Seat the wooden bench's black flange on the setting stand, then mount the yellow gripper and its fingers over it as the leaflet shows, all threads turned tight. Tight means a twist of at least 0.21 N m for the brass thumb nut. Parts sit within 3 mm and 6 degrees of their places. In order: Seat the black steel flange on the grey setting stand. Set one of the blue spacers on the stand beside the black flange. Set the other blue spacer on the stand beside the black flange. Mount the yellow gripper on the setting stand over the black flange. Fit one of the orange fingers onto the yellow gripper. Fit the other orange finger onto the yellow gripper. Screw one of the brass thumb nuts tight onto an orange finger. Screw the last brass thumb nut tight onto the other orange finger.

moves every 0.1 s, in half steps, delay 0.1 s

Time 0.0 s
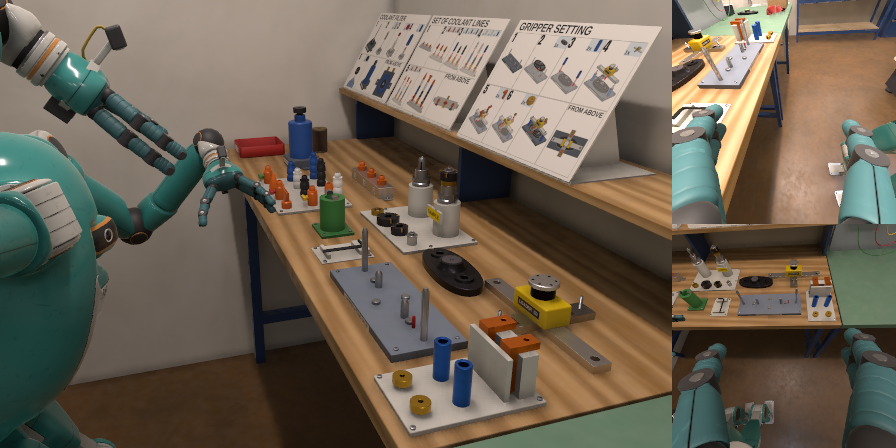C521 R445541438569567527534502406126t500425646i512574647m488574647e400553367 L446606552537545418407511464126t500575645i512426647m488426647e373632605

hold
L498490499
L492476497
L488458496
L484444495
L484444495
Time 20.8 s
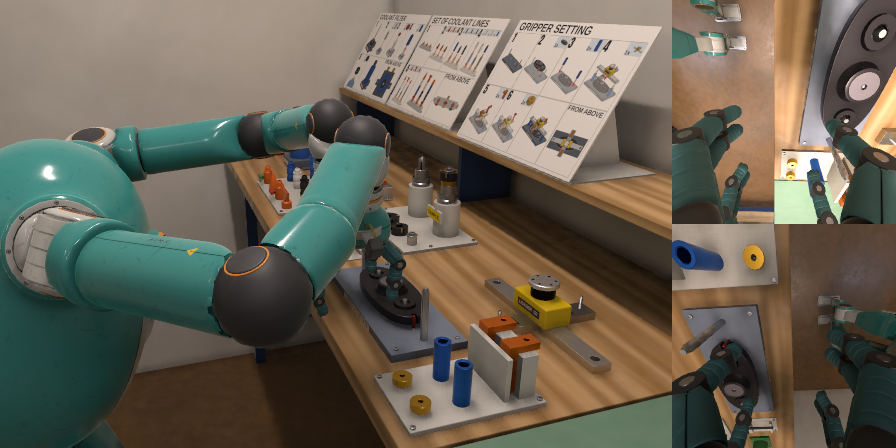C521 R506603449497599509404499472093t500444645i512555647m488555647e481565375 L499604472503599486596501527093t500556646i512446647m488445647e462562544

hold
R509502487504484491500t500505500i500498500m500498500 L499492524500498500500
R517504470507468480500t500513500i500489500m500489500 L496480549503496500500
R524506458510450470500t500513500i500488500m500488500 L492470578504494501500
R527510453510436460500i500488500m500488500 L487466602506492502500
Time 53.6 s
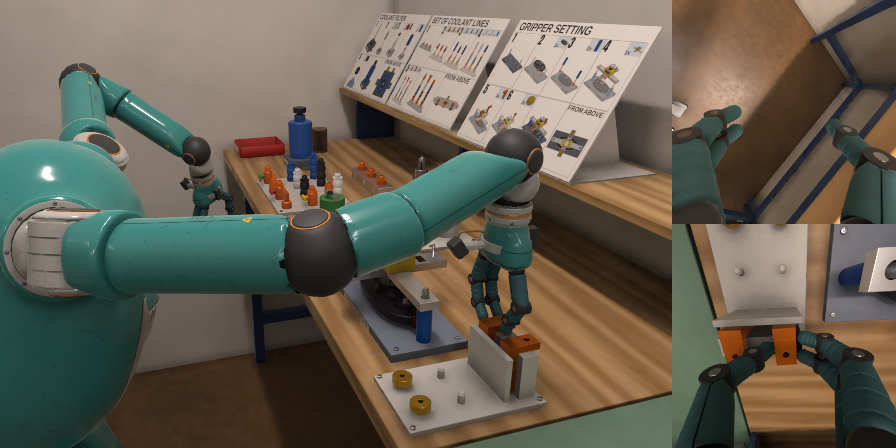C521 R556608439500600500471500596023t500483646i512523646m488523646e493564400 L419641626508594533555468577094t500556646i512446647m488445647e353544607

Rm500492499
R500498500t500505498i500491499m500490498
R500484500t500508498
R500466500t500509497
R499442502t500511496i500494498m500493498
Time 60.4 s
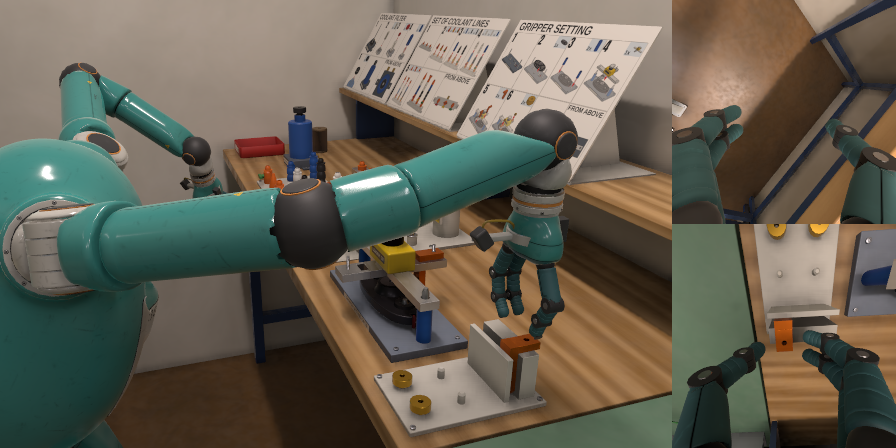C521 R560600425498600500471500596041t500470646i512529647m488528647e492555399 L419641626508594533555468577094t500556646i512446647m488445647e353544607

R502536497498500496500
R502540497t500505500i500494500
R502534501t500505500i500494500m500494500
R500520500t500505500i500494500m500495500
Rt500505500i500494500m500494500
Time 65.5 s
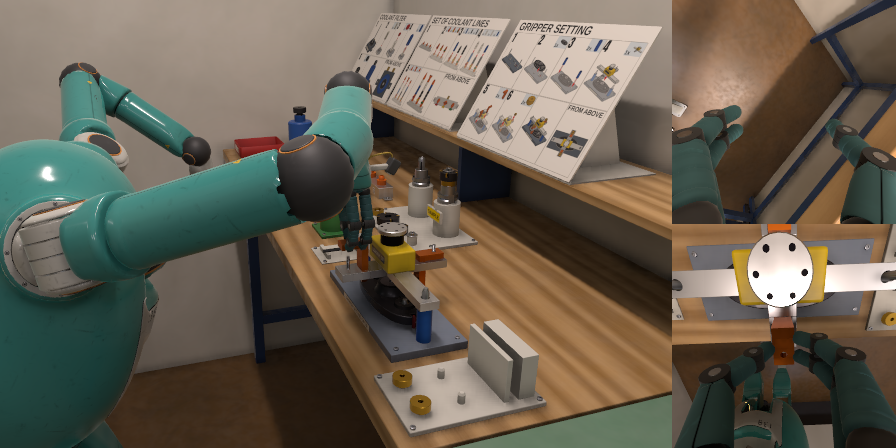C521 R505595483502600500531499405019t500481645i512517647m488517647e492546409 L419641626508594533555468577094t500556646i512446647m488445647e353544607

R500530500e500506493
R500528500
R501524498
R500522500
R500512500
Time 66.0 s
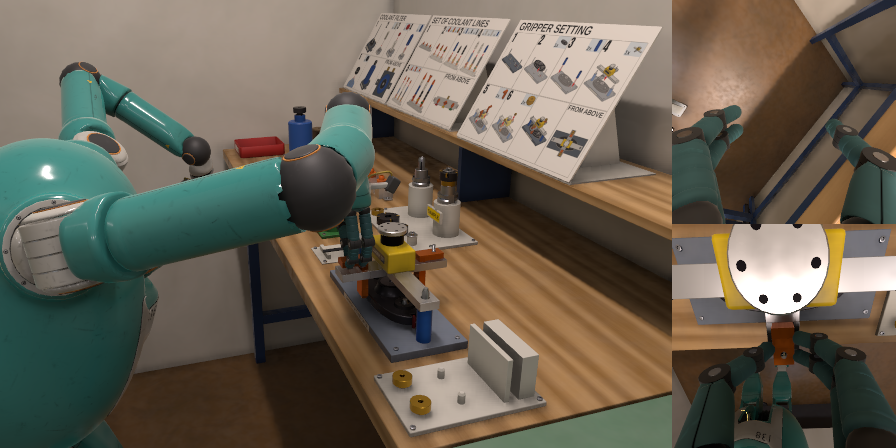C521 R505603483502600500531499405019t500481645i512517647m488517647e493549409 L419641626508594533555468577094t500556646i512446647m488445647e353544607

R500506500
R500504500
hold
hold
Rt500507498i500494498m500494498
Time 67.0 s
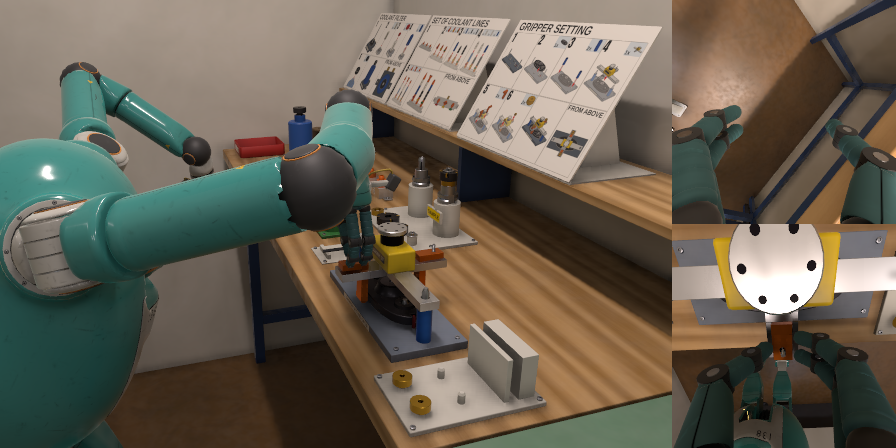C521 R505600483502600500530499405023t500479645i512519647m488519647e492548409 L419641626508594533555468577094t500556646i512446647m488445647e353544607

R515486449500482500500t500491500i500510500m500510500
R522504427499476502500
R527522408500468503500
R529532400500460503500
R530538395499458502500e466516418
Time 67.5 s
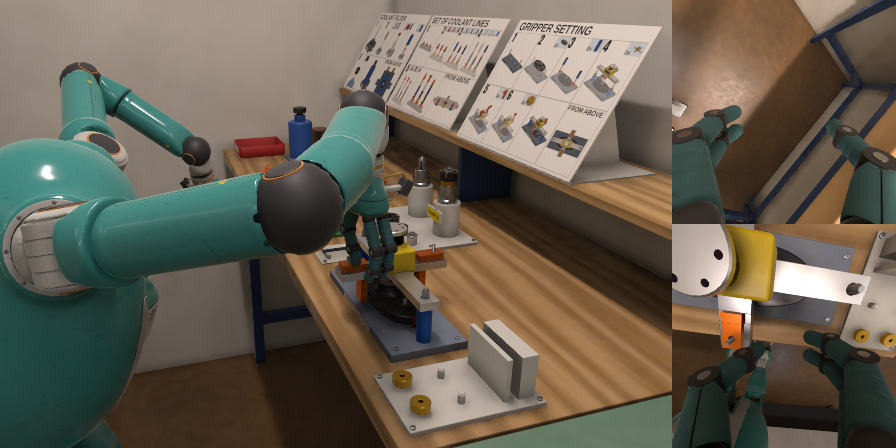C521 R511600465501600500551500414042t500470645i512530647m488529647e489550395 L419641626508594533555468577094t500556646i512446647m488445647e353544607

R530540398500456500500
R529544400500458500500
R529546402499462502500
R524540416499468502500
R519530437500476500500
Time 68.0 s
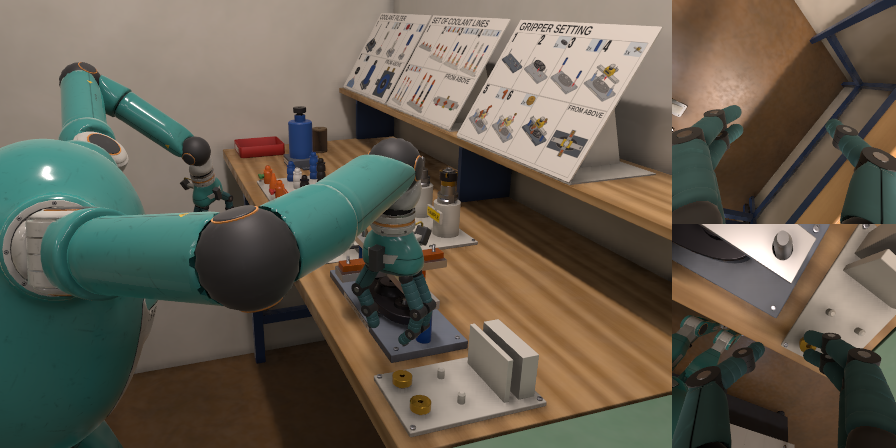C521 R519612437500600500579501439043t500470645i512530647m488530647e478555375 L419641625508594533555468577094t500556646i512446647m488445647e353544607

R511520461500486500500
R505512479
R504504491500498500500
hold
R500500500
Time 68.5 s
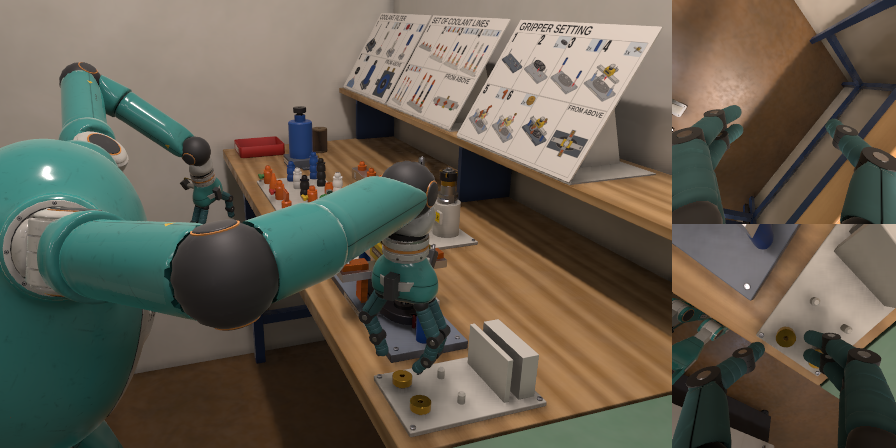C521 R521615429499600501584501447043t500470645i512530647m488530647e474556370 L419641626508594533555468577094t500556646i512446647m488445647e353544607

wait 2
R498518499t500504500i500495500m500496500
R498536499498500499500t500505500i500494500m500495500
R500540497t500505500m500495500
R500534500t500505500i500494500m500495500
R500520500t500505500i500494500m500495500
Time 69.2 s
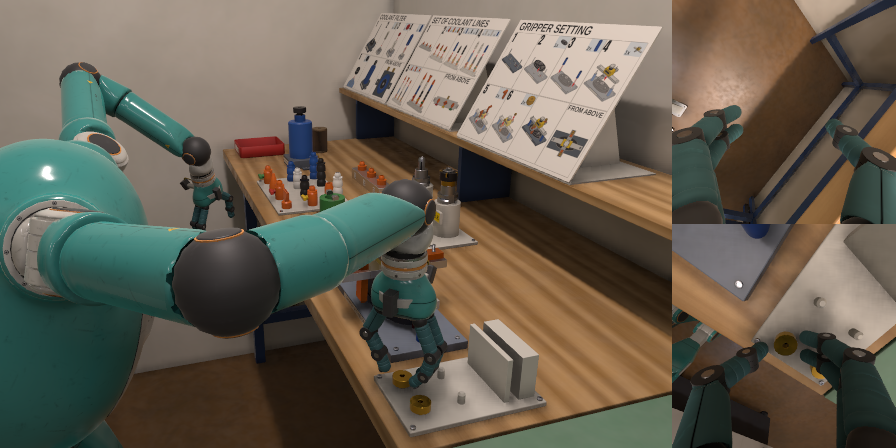C521 R521622429500600500584500446033t500474645i512525647m488525647e474558369 L419641626508594533555468577094t500556646i512446647m488445647e353544607

Rt500505500i500494500m500495500
R500500500t500505500i500494500m500495500
Rt500505500i500494500m500495500
Rt500505500i500494500m500495500
Rt500504499i500496499m500497499
Rt500514494i500489495m500490496
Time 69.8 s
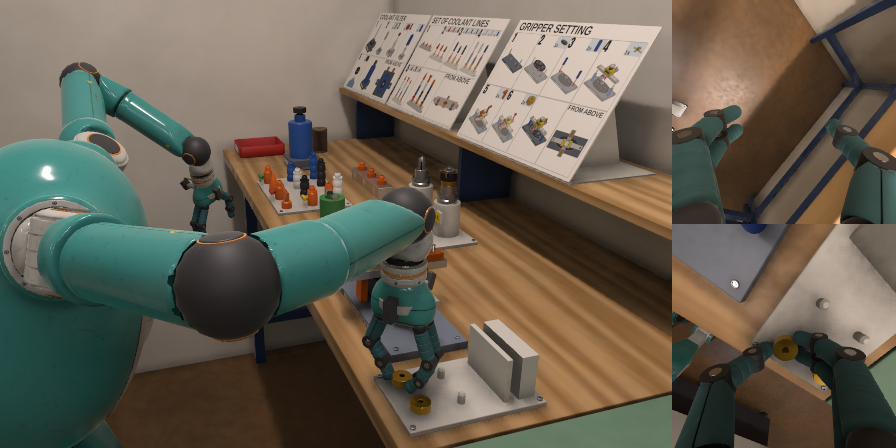C521 R521624429500600500584500446020t500481646i512518648m488519647e474558369 L419641626508594533555468577094t500556646i512446647m488445647e353544607

Rt500522489i500482492m500483493
R500498500t500525487i500480491m500481492
R500486500i500479491m500480492
R500470500
R502448504500492500500t500523489e498480506
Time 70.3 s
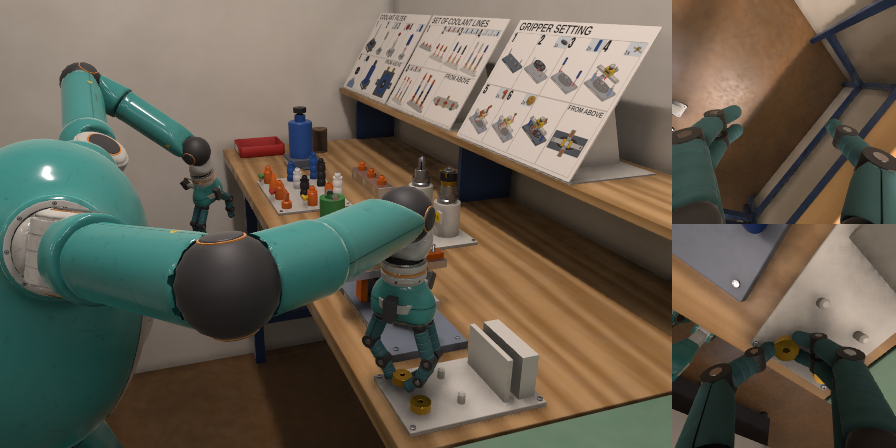C521 R520623429500600500584500446017t500483645i512517647m488518646e474558369 L419641626508594533555468577094t500556646i512446647m488445647e353544607

R502430511500484500500e505476514
R508424530500472500500e517482525
R515426551500462500500e532486544
R524432572500456500500e544486565
R528444587500450500500
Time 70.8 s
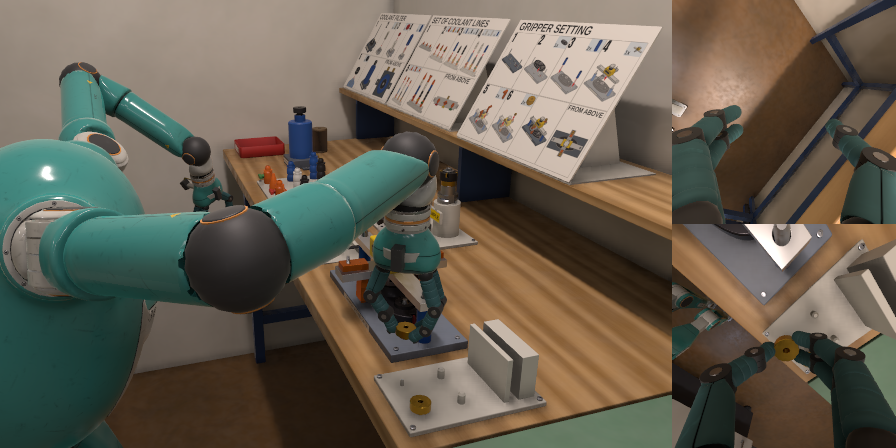C521 R522605435500600500593500464017t500483645i512517647m488518646e478553375 L419641625508594533555468577094t500556646i512446647m488445647e353544607

R529456596500446500500
R531464600498446499500
R532474602498446499500
R532480605501446498500
R532486605501446498500
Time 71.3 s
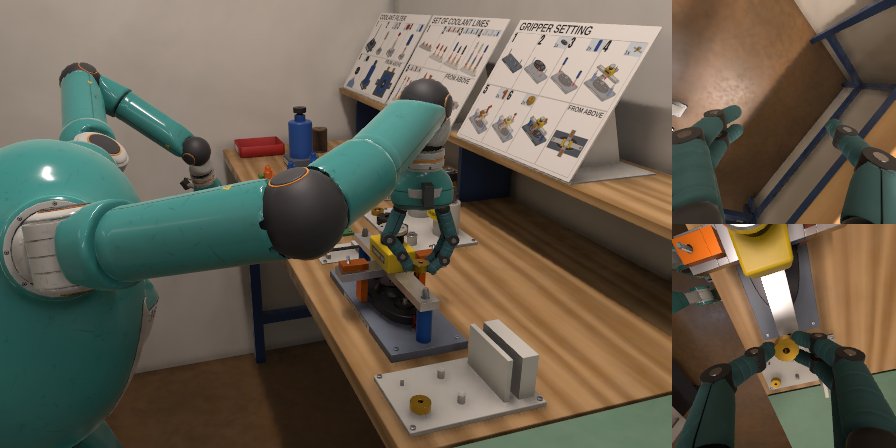C521 R531594461500600500599500513017t500483645i512517647m488518646e491552399 L419641626508594533555468577094t500556646i512446647m488445647e353544607

R533492604501448498500
R531500600501454498500
R528508590500460497500
R523516567500472497500
R515520541501482498500
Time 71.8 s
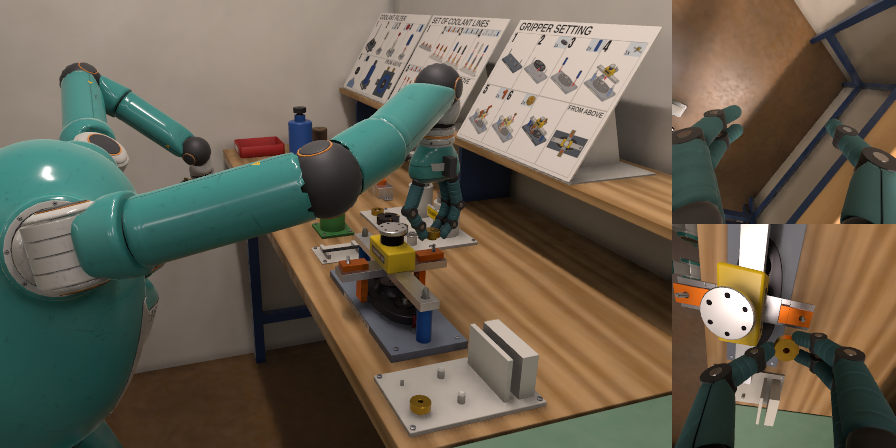C521 R539593488500600500584500555017t500483645i512517647m488518646e495552430 L419641626508594533555468577094t500556646i512446647m488445647e353544607

R509514519501490498500
R504508505
R500502500
hold
hold
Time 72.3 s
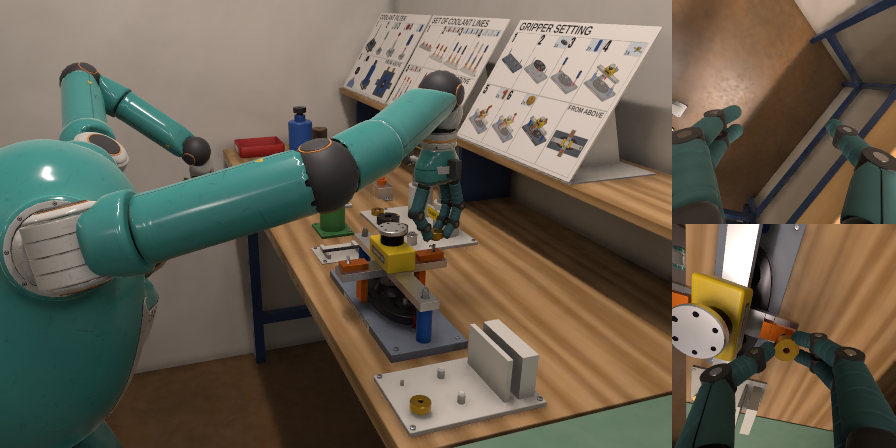C521 R541596494500600500578500562017t500483645i512517647m488518646e494553436 L419641625508594533555468577094t500556646i512446647m488445647e353544607

R497504500
R496510499
R497512500499500502500
R500512500
R500512500
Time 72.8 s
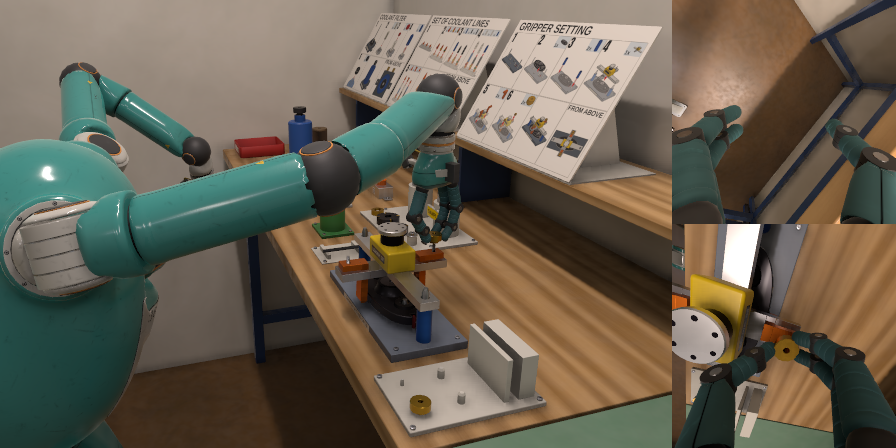C521 R540598494500600500578500562017t500483645i512517647m488518646e495554436 L419641626508594533555468577094t500556646i512446647m488445647e353544607

R500512500500502500500
R500508500500506500500
R500504500500514500500
R499502502500534500500
R499502502500558500500
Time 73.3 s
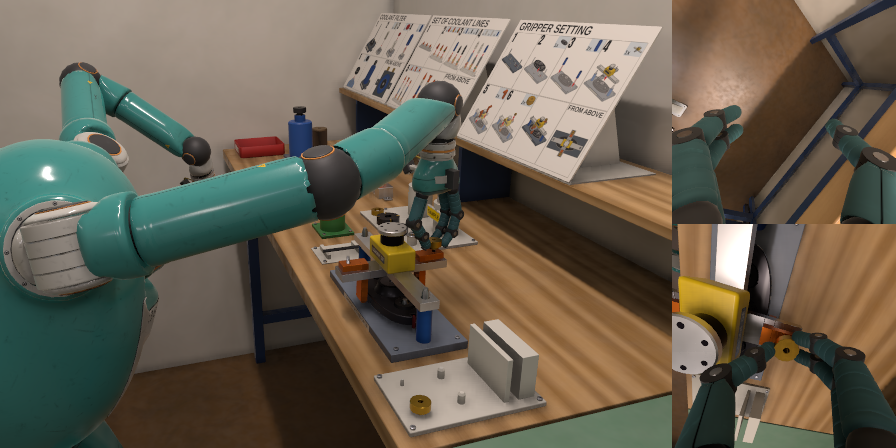C521 R540600494500600500582501558017t500483645i512517647m488518646e495555436 L419641626508594533555468577094t500556646i512446647m488445647e353544607

R500500503500586500500
R500500503500610500500
R500502503501620498500e500490497
R500498503501620498500
R500498503500620500500
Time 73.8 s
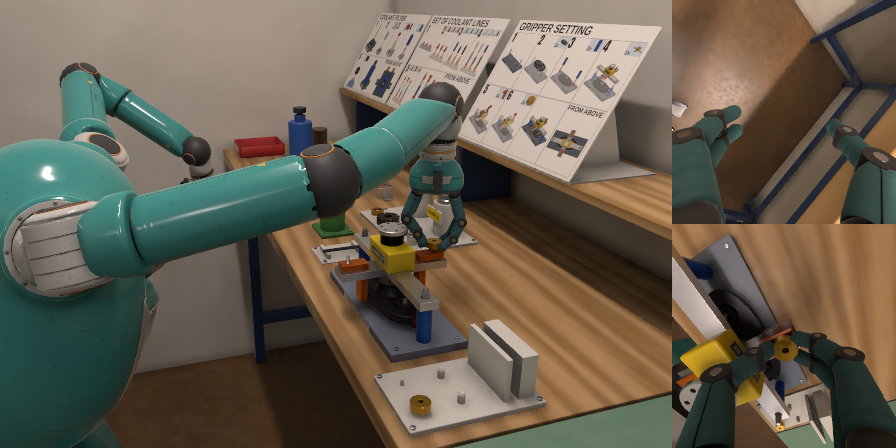C521 R541601494499600500598501478017t500482645i512516646m488517646e495554436 L420641626508594533555468577094t500556646i512446647m488445647e353544607

R502500501500620500500
R502498501500620500500
R502498501500620500500
R502500501500622500500
R503500500501620498500
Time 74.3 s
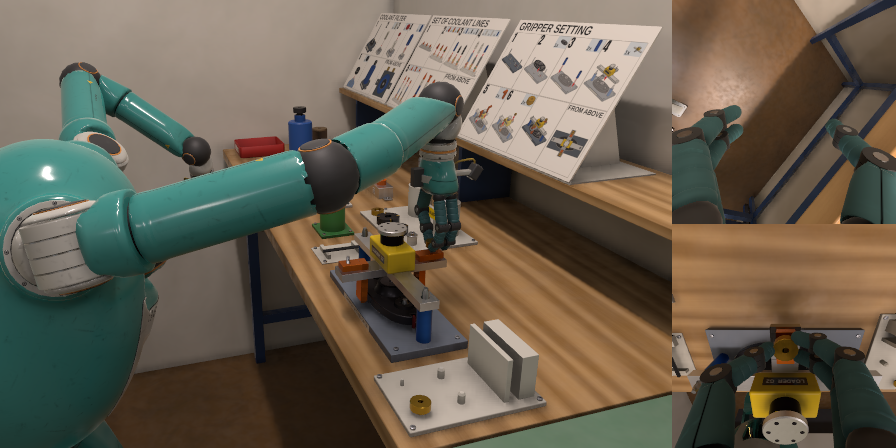C521 R541601494500600500523500403017t500482645i512516646m488517646e494553437 L419641626508594533555468577094t500556646i512446647m488445647e353544607

R503498500503620500500
R501498498502620501500
R501500498500622500500
R501500498500620500500
R501500498500620500500
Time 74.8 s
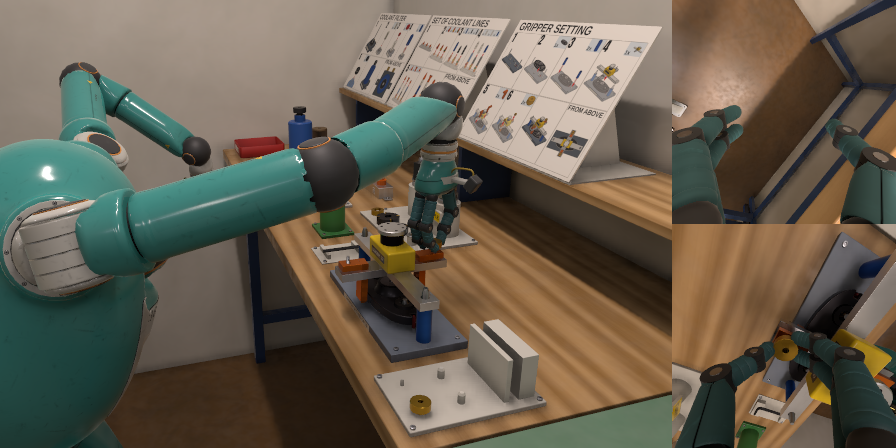C521 R541601494500600500422500437017t500482645i512516646m488517646e494552436 L419641626508594533555468577094t500556646i512446647m488445647e353544607

R500500497500620500500
R500500497500620500500
R500500497502620501500
R498500499500622500500
R498500499500620500500
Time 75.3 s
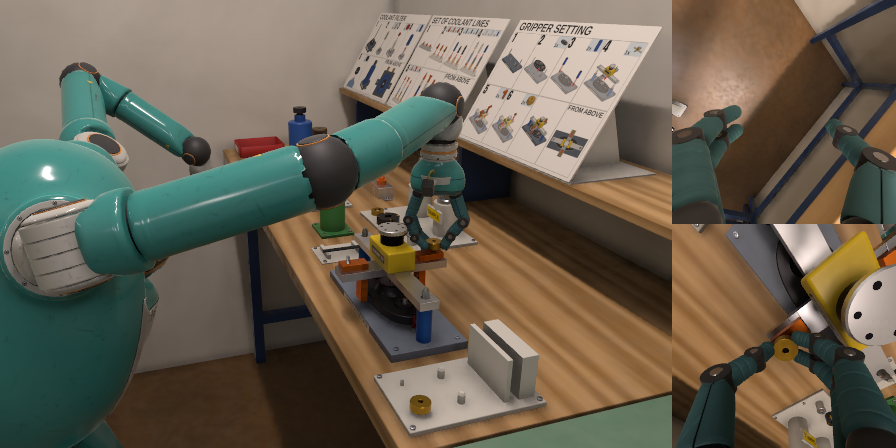C521 R541601494500600500410500543017t500482645i512516646m488517646e494551436 L419641626508594533555468577094t500556646i512446647m488445647e353544607

R498500499500620500500
R497500500500620500500
R497500500500620500500
R497500500500612500500
R497500500500572500500
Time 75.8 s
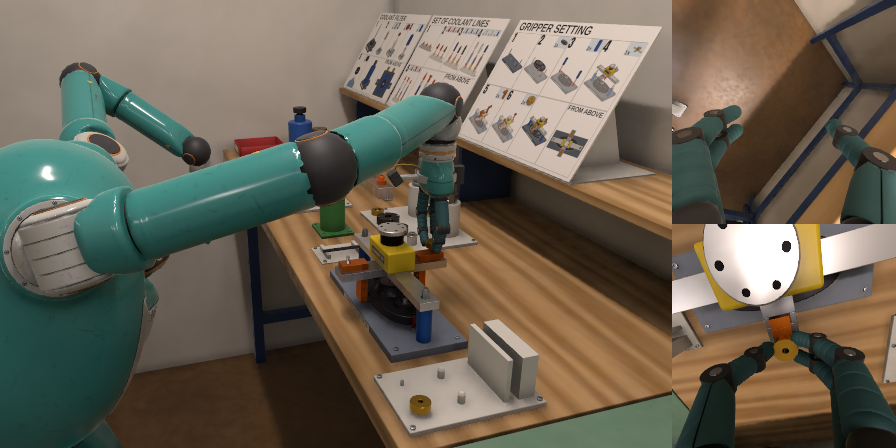C521 R541601494500600499499501600017t500482645i512516646m488517646e494550435 L419641626508594533555468577094t500556646i512446647m488445647e353544607

hold
hold
hold
R498500499500494500500t500513495i500490496m500490496
R500500500500486500500t500501500i500499500m500499500
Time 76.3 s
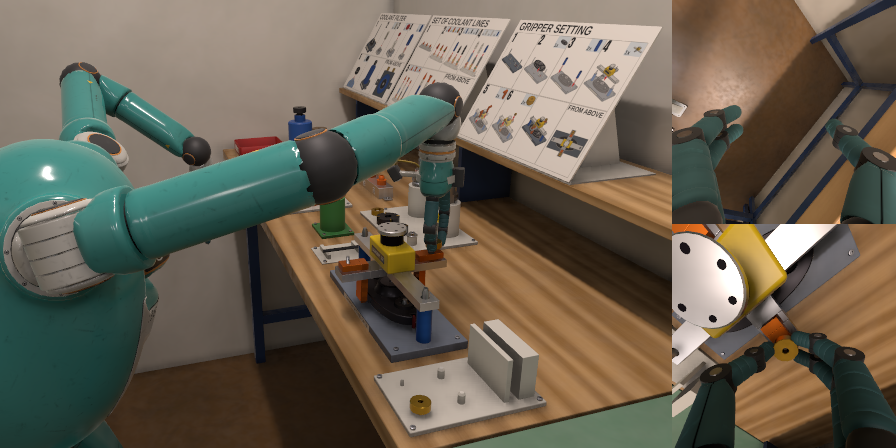C521 R541601494500600499530501595017t500482645i512516646m488517646e494550435 L419641626508594533555468577094t500556646i512446647m488445647e353544607

R500496503500466500500t500498500i500501500m500501500
R500492503500442500500t500497500i500502500m500502500
R502494501500414500500t500497500i500503500m500504500
R502496501500392500500t500497500i500506500m500505500
R500500500500382500500t500496500
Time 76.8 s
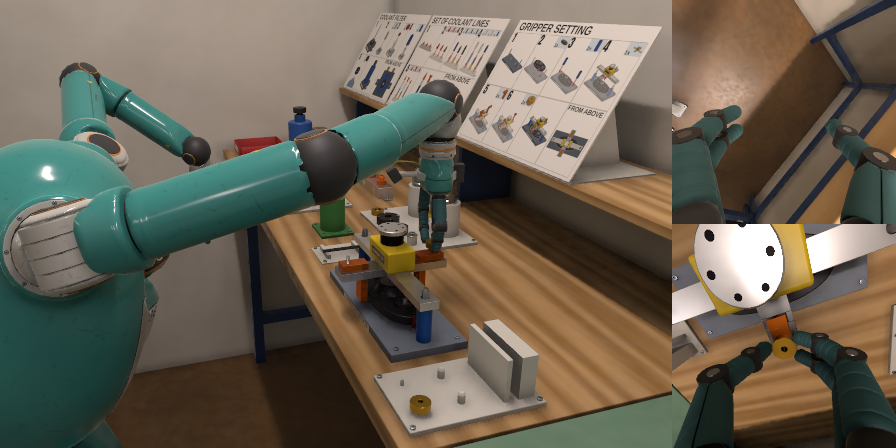C521 R541600494500600500487500599024t500478646i512519647m488520647e494550436 L419641626508594533555468577094t500556646i512446647m488445647e353544607

R500500500498380499500t500497500
R500500500498380499500t500499500
R500500500500380500500
R500500500500380500500
R500500500498378499500
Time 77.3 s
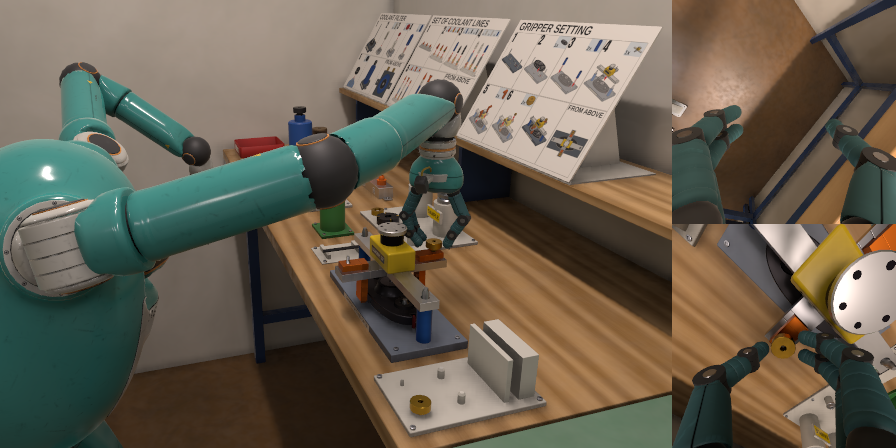C521 R541600494500600500405500532032t500475646i512524647m488523647e494552436 L419641626508594533555468577094t500556646i512446647m488445647e353544607

R500500500498378499500
R501502498500380500500e500500497
R500500500500380500500
R498500499498380499500
R500500500500380500500
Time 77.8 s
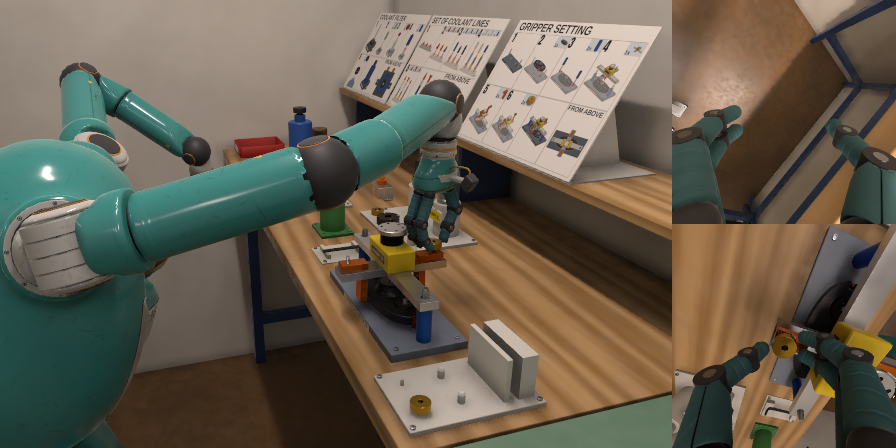C521 R541600494500600500430500428031t500475646i512524647m488523647e494552436 L419641626508594533555468577094t500556646i512446647m488445647e353544607

R501500498500380500500
R500500500500380500500
R500498500500380500500
R500498500500380500500
R500500500500380500500
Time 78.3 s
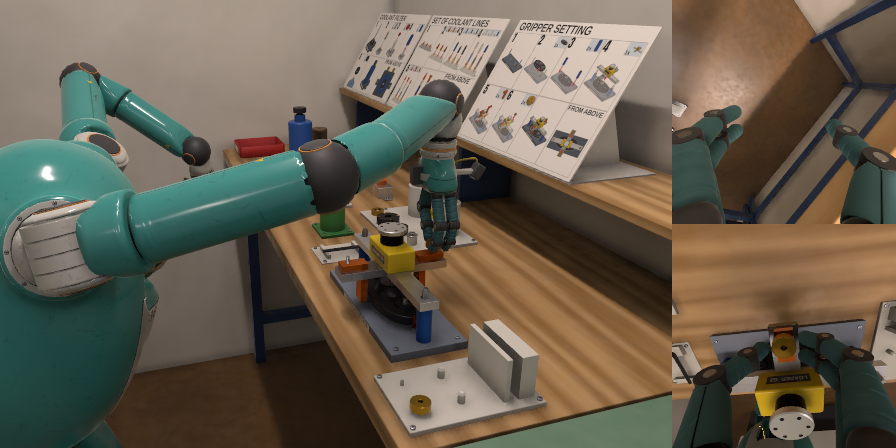C521 R541600494499600500534500406031t500475646i512524647m488523647e495553436 L419641626508594533555468577094t500556646i512446647m488445647e353544607

R500502500500380500500
R500500500500380500500
R500500500498380499500
R500500500498380499500
R499504502500380500500
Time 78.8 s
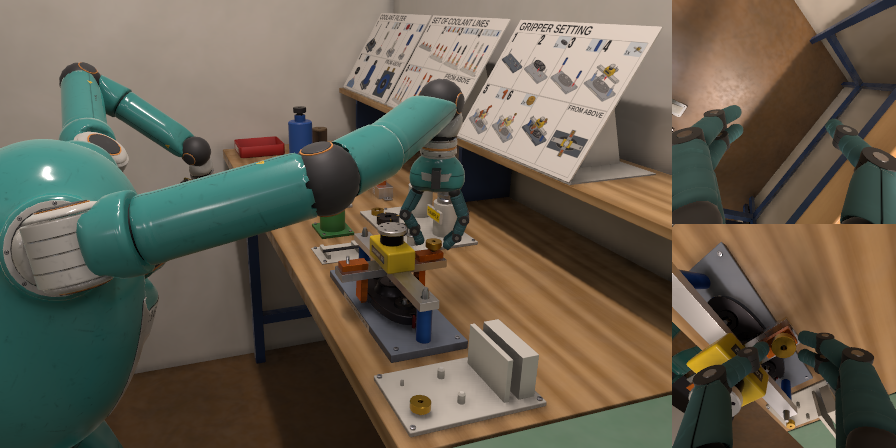C521 R541600494500600500599500490031t500475646i512524647m488523647e495554436 L419641626508594533555468577094t500556646i512446647m488445647e353544607

R500504500500388500500
R498504499500428500500
R500500500
hold
hold
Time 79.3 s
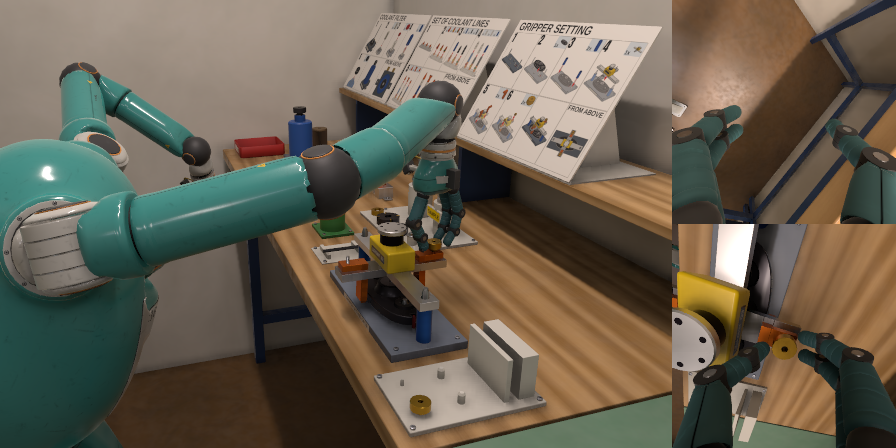C521 R541600494500600500578500562031t500475646i512524647m488523647e495555436 L419641626508594533555468577094t500556646i512446647m488445647e353544607

R500500500500502500500t500505500i500495500m500496500
R500500500500504500500t500506500m500495500
R500500500500510500500i500494500m500495500
R500500500500520500500t500501500i500495500m500495500
R500500500500534500500t500507497i500496498m500497498
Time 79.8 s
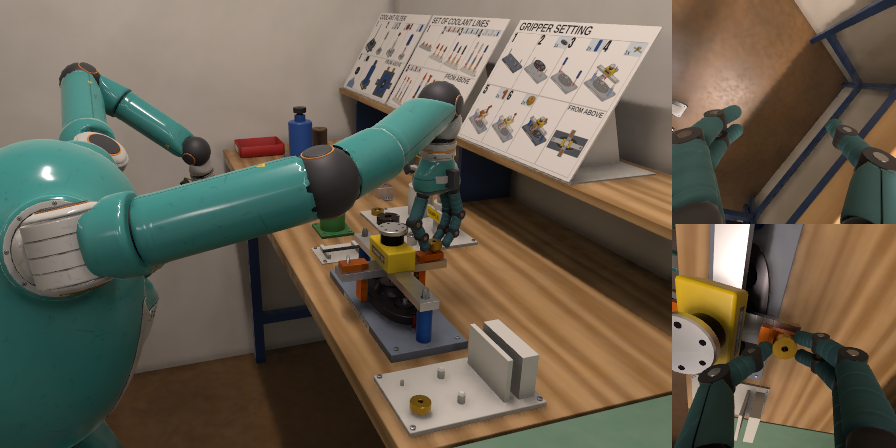C521 R541600494500600500582500557023t500479646i512519647m488519647e495555436 L419641625508594533555468577094t500556646i512446647m488445647e353544607

R500500500500552500500t500515494i500491496m500491497
R500500500500582500500t500516493i500491496
R502500501500606500500t500516494i500491497m500491497
R502500501501618498500t500518492i500489496m500490496
R502498501501620498500t500519491i500487495m500488495
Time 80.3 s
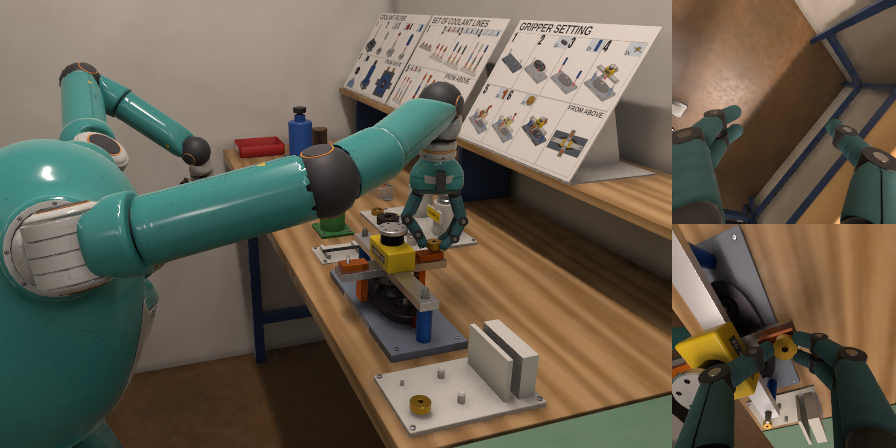C521 R541601494499600499600501490018t500481645i512517646m488517646e495555436 L419641626508594533555468577094t500556646i512446647m488445647e353544607

R500498500500620500500t500521490i500485494m500487494
R502498501500620500500t500522490m500486495e496488499
R502498501500622500500t500523489i500483493m500485494
R501498498501622498500t500524489m500484494
R501498498501620498500i500482493
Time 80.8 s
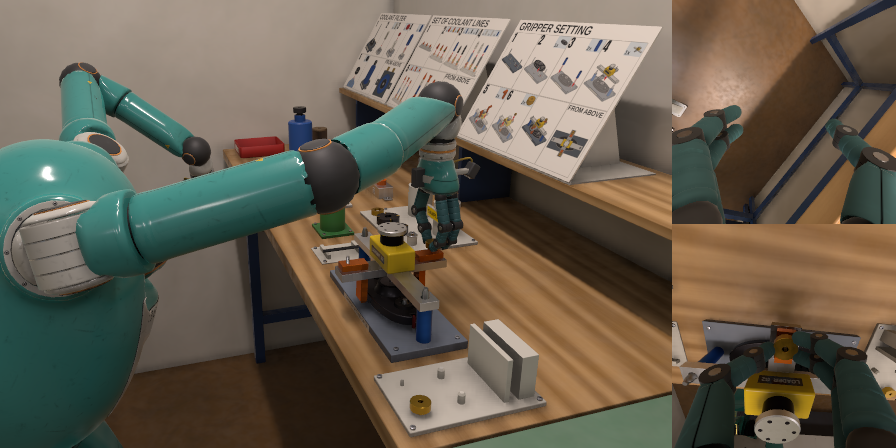C521 R541601494500600499534500406017t500482645i512517646m488517645e495553436 L419641626508594533555468577094t500556646i512446647m488445647e353544607

R501498498502620501500t500523489
R501500498502620501500i500483493
R501500498500620500500
R500500500500620500500
R498500499500620500500
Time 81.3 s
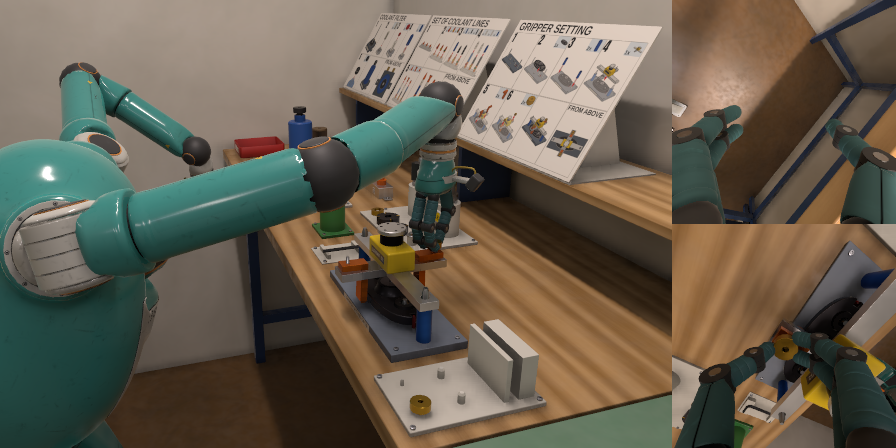C521 R541601494500600500430500429017t500482645i512517646m488517645e494552436 L419641626508594533555468577094t500556646i512446647m488445647e353544607

R498500499502620501500
R498500499502620501500
R498500499500620500500
R497500500500620500500
R499500502500620500500
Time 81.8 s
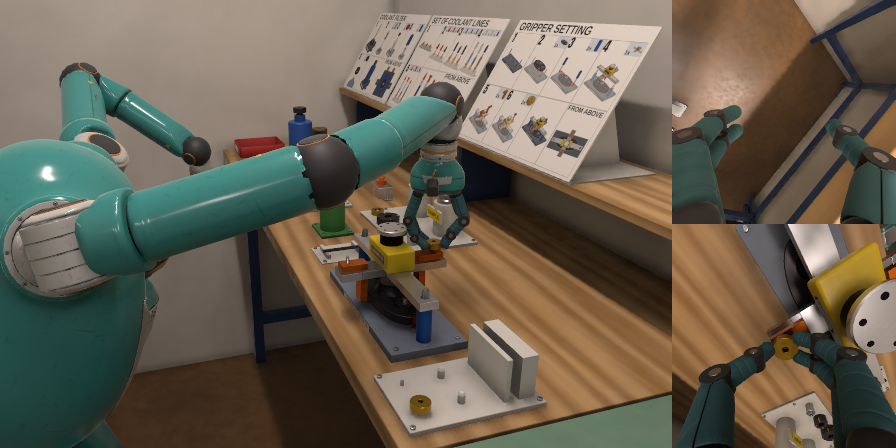C521 R541601494500600500405500532017t500482645i512517646m488516645e494551436 L419641626508594533555468577094t500556646i512446647m488445647e353544607

R499500502500622500500
R499500502500620500500
R499498502500620500500
R499498502501620498500
R499500502501612498500
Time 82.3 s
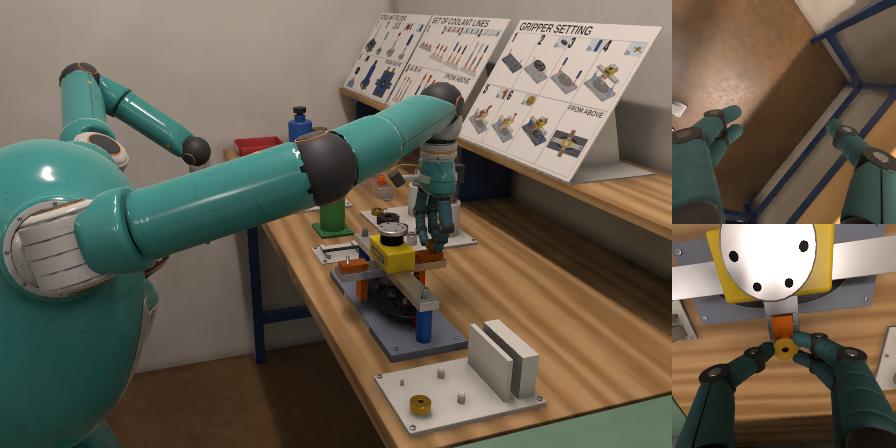C521 R541601494500600499488501599017t500482645i512517646m488516645e494550436 L419641625508594533555468577094t500556646i512446647m488445647e353544607

R499500502502570501500
R500498503500526500500
hold
R499498502500500500500
hold
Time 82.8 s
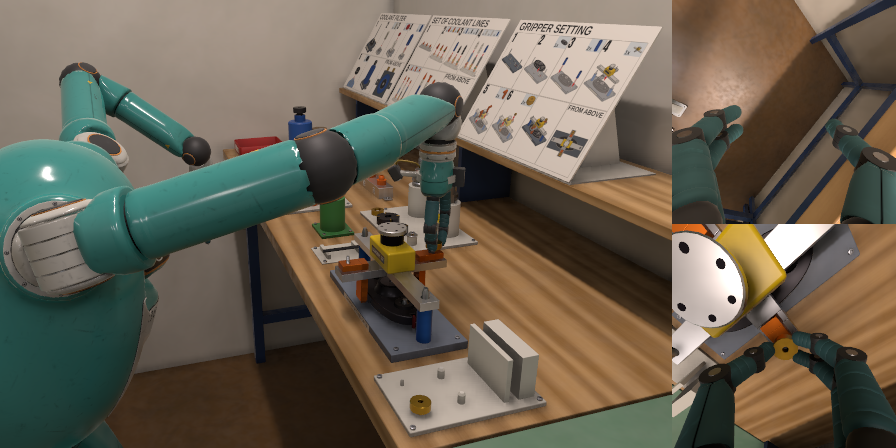C521 R541601494500600499531501595017t500482645i512517646m488516645e494550436 L419641625508594533555468577094t500556646i512446647m488445647e353544607

R500500503
R500500503500498500500t500517493i500487495m500488496
R500498503500494500500t500506498i500496499m500496499
R500498503500484500500t500499500i500501500m500501500
R500496503500464500500t500498500i500502500m500502500
R499494502500442500500t500498500i500503500m500504500
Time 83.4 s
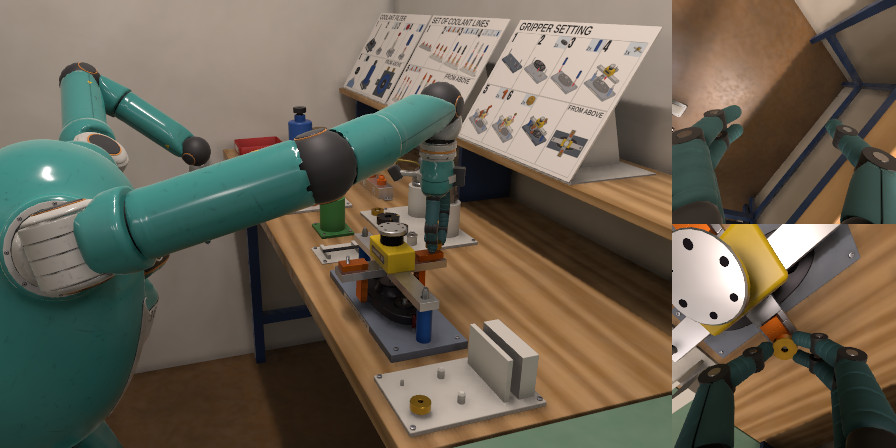C521 R541601494500600500526500597020t500480645i512517646m488517646e494550436 L419641626508594533555468577094t500556646i512446647m488445647e353544607

R500496500500414500500t500499499i500503500
R500498500498392499500
R500500500498382499500
R500502500500380500500
R501502498500380500500
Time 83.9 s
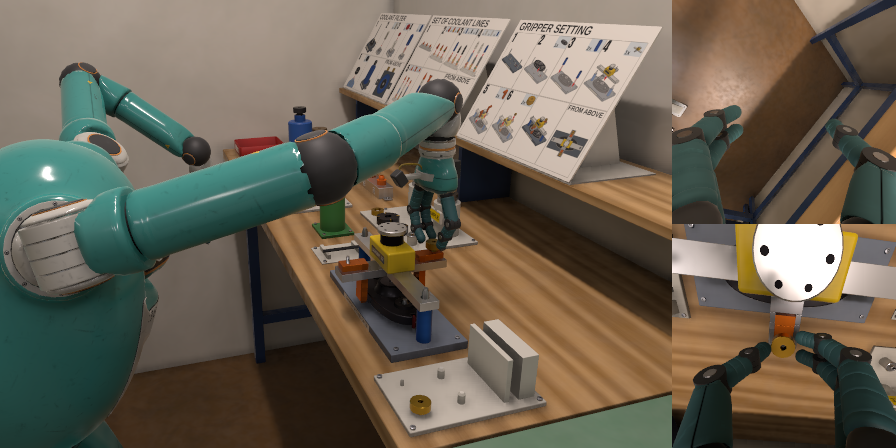C521 R541600494500600499446501584026t500477645i512521646m488520646e494550436 L419641626508594533555468577094t500556646i512446647m488445647e353544607

R500500500500380500500
R500498500498378499500
R500500500498378499500t500499500i500501500m500501500
R500500500500380500500
R500502500500380500500i500502500
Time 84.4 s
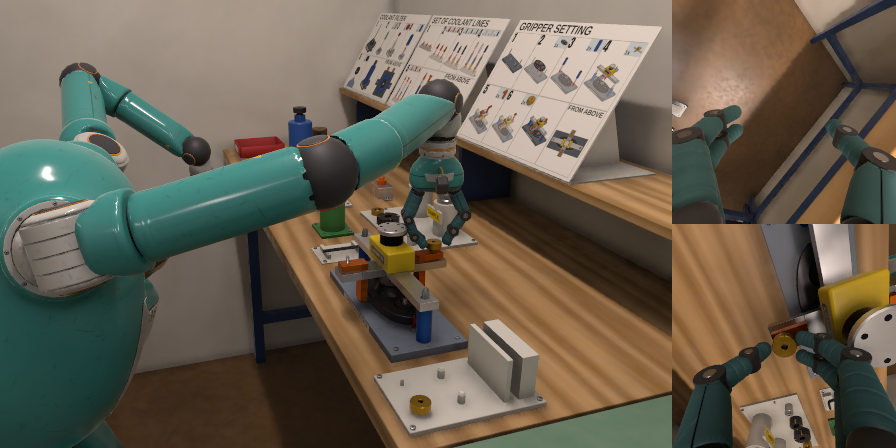C521 R541600494500600500401500487026t500477645i512521646m488521646e494552436 L419641626508594533555468577094t500556646i512446647m488445647e353544607

R500500500498380499500m500501500
R498500499498380499500t500500501m500502501
R500498500500380500500m500502501
R501500498500380500500t500499501i500501501
R500500500500380500500
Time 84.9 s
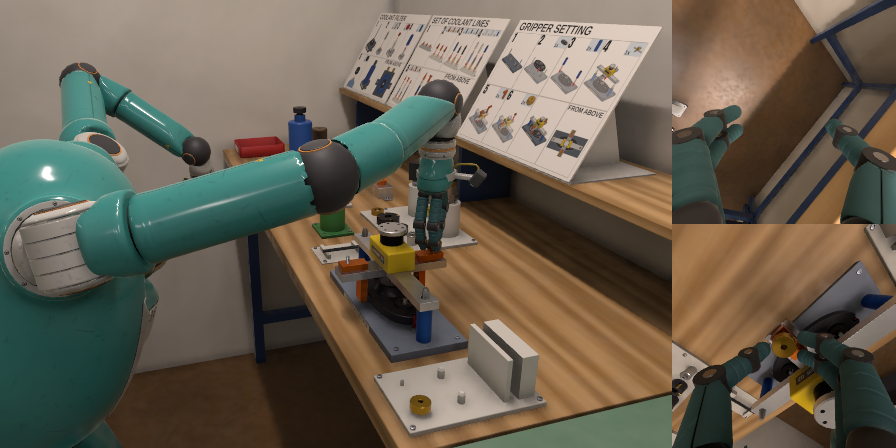C521 R541600494500600500468500405029t500476645i512522646m488522646e495553436 L419641626508594533555468577094t500556646i512446647m488445647e353544607

R500500500500380500500e498496499
R500500500500380500500
R500500500498380499500
R500500500500380500500
R500500500500380500500m500501500
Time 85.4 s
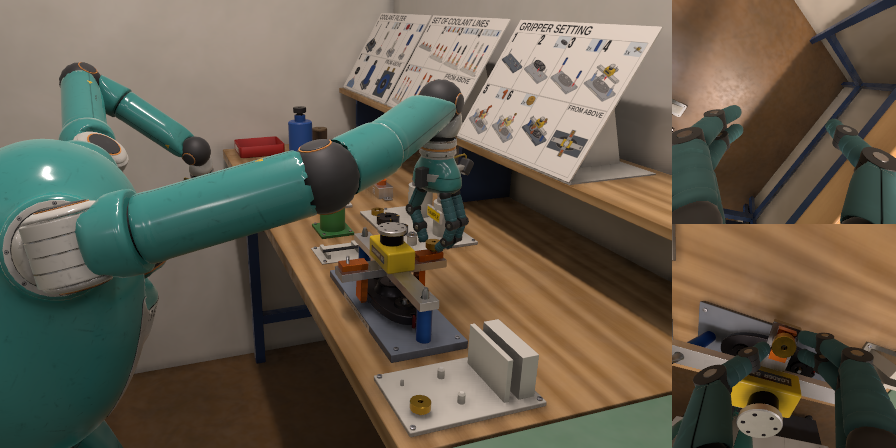C521 R541600494500600500572500430030t500476646i512523647m488523647e495553436 L419641626508594533555468577094t500556646i512446647m488445647e353544607

R500500500500380500500
R500500500500378500500
R500504500498378499500
R500506500498388499500
R498506499500430500500
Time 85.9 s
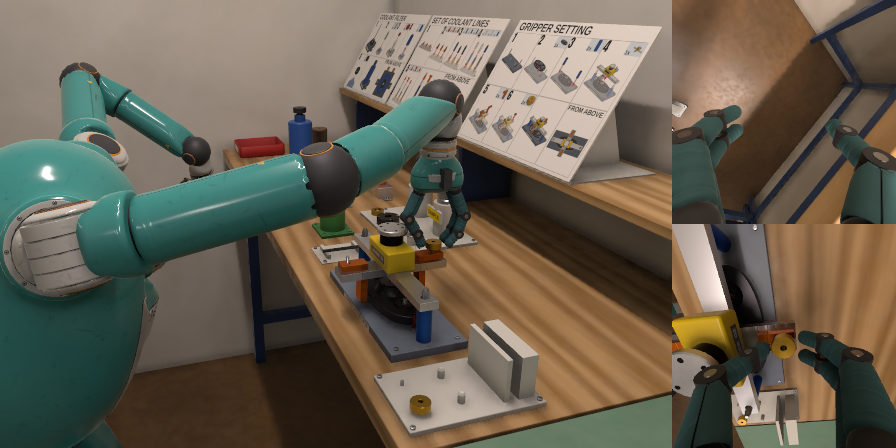C521 R541600494500600500594500535030t500476646i512523647m488524647e495554436 L419641626508594533555468577094t500556646i512446647m488445647e353544607

R500502500500474500500
R500500500
hold
Rt500505500i500495500m500496500
R500500500500502500500i500494500m500495500
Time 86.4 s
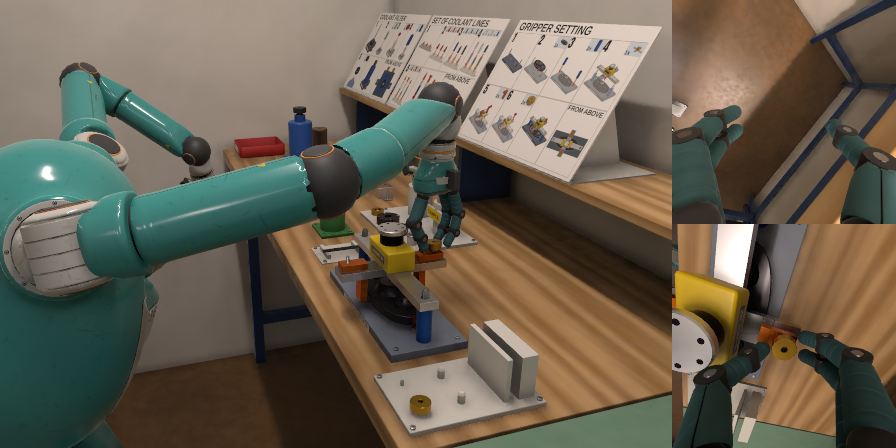C521 R541601494500600499578500562031t500476646i512523647m488524647e495555436 L419641626508594533555468577094t500556646i512446647m488445647e353544607

R500500500500506500500t500506500i500494500m500495500
R500500500500512500500t500501500i500496500m500495500
R500500500500518500500t500506498i500496499m500497499
R502500501500534500500t500513495i500491496m500492497
R502500501500552500500t500519492i500487494m500488495
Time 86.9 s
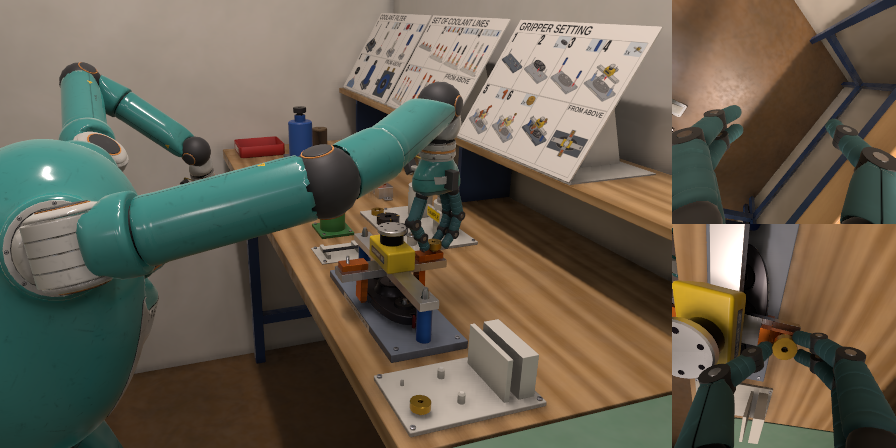C521 R541601494500600499585501553020t500480646i512517647m488518647e495555436 L419641626508594533555468577094t500556646i512446647m488445647e353544607

R500498500501580498500t500517493i500489495m500490496
R500500500501606498500t500519492i500488496m500489496
R502502501501618498500t500520492i500488496
R502498501500622500500t500520491i500486495m500488496
R502498501500622500500
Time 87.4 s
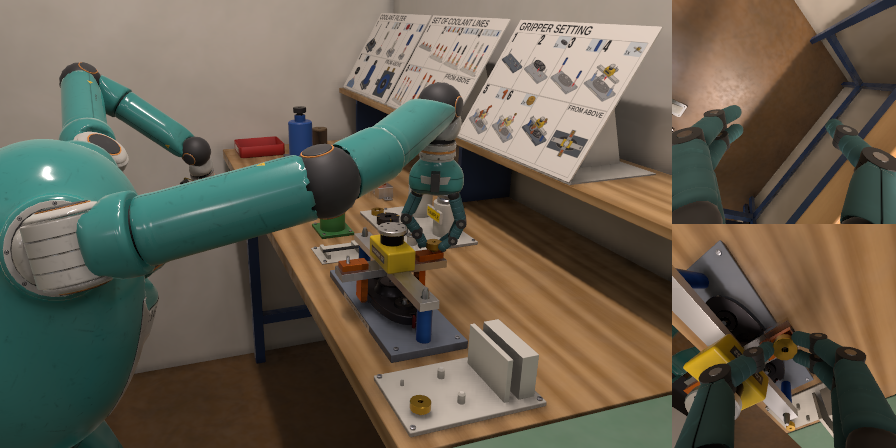C521 R541601494500600500595500469018t500481645i512516646m488517646e495555436 L419641626508594533555468577094t500556646i512446647m488445647e353544607

R502498501501622498500
R500498500501620498500t500519492i500487495
R501498498502620501500
R501500498502620501500
R501500498500620500500
